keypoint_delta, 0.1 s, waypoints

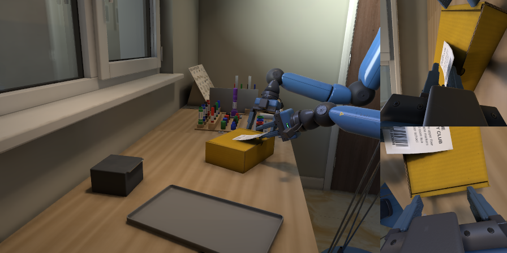R 284 327 1128, -29 89 -36, -78 0 63, 89. L 253 295 986, -71 42 57, 33 91 -26, 20. Base. Camera 414, 0 27 96, 100 -1 0

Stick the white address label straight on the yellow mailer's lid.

R498505499508501499501503505 L500500500493482505506519495 B501499500
